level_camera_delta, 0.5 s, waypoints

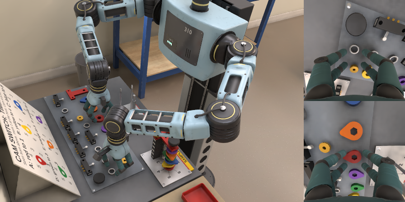R -135 856 881, 0 100 0, 86 0 52, 35, tips 19 -26 131, 19 26 131, -19 26 131, -19 -26 131. L -46 857 640, 0 100 0, -74 0 68, 33, tips 19 25 131, 19 -25 131, -19 -25 131, -19 24 131. Camera 887, 6 65 75, 100 -9 0

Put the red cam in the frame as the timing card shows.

R500514500499500500499t500500500i500501499m500501499r500499499 L500512500500501500501t500500500i500500501m500500501r500500500
